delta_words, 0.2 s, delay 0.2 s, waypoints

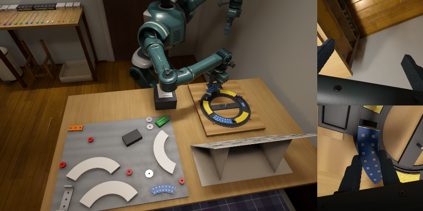R 318 699 739, -1 100 0, 62 0 -78, 29. L 442 527 1100, 0 100 0, 44 0 90, 110. Base. Camera 792, 1 76 65, 100 -1 0

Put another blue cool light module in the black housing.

R right 2 down 3 away 1 cw 1 close 28 L right 0 B500500500
